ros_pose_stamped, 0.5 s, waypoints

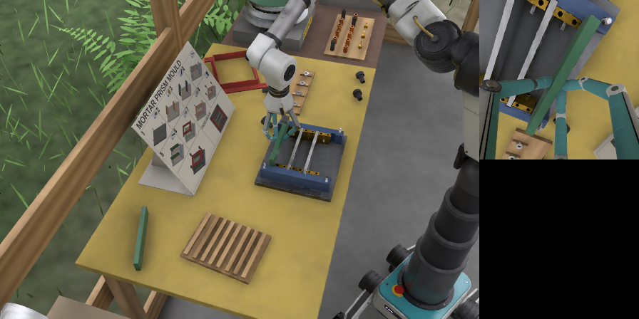R 247 -529 88, -5 -5 -100, 48 -88 2, 6, tips 0 -16 198, 5 5 197, -2 5 199. Base. Camera 992 222 1166, -41 -53 -74, -76 65 -4
pose: {position: {x: 0.2475, y: -0.5295, z: 0.0881}, orientation: {x: 0.968, y: 0.248, z: -0.032, w: 0.016}}
gripper: {position: 0.0059}
thumb: {thumb_x: 0.0000, thumb_y: -0.0158, thumb_z: 0.1982}
index: {index_x: 0.0049, index_y: 0.0049, index_z: 0.1971}
middle: {middle_x: -0.0021, middle_y: 0.0050, middle_z: 0.1985}
base: {forward: 0.0000, left: 0.0000, turn_left: 0.000}

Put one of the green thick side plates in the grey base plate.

pose: {position: {x: 0.2482, y: -0.5264, z: 0.0865}, orientation: {x: 0.971, y: 0.240, z: -0.015, w: 0.013}}
gripper: {position: 0.0383}
thumb: {thumb_x: 0.0000, thumb_y: 0.0136, thumb_z: 0.1860}
index: {index_x: -0.0254, index_y: -0.0141, index_z: 0.1793}
middle: {middle_x: 0.0293, middle_y: -0.0181, middle_z: 0.1778}
base: {forward: 0.0001, left: 0.0000, turn_left: 0.000}
